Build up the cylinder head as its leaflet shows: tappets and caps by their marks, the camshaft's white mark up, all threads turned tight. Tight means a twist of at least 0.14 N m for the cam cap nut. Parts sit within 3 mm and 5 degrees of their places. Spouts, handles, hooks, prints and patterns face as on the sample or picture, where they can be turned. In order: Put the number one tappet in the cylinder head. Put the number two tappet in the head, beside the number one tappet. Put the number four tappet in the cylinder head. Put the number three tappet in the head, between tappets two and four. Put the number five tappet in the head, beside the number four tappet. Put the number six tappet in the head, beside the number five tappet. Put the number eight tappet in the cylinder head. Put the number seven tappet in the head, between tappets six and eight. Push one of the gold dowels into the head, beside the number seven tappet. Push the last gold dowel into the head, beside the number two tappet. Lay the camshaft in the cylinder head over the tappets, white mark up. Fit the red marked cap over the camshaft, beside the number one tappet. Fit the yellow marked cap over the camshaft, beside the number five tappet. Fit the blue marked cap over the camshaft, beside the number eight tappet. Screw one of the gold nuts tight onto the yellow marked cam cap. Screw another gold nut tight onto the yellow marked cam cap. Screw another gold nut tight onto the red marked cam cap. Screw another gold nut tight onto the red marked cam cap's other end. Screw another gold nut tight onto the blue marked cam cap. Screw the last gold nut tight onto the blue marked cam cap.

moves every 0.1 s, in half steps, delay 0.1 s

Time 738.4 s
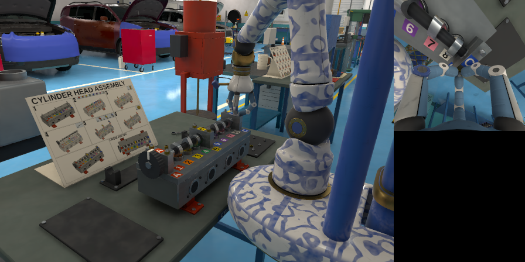C521 R540577502500600499541501591008t500489632i510507632m490505632e561471435

R500498500500510500500
R500498500500520500500
R500498500500524500500
R500498500500522500500
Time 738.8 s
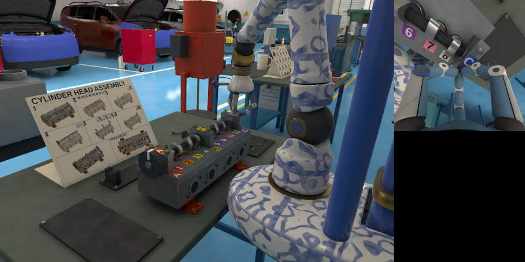C521 R540577502500600499549501587008t500489632i510507632m490505632e561471435

R500498500500514500500
hold
R500498500500502500500
hold
